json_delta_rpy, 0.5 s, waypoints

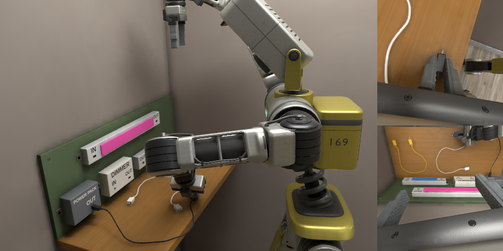R 405 -199 542, 0 0 -100, 0 100 0, 110. L 356 -85 17, -7 -57 -82, -99 11 1, 13. Base. Camera 147 926 614, 20 -93 -31, -98 -19 -5

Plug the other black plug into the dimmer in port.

{"left": {"position": {"x": 8.2, "y": 18.5, "z": 65.1}, "rotation": {"roll": -0.4, "pitch": -0.4, "yaw": 11.4}, "grip": 0.00}, "base": {"forward": 0.1, "left": 0.0, "turn_left": 0.0}}
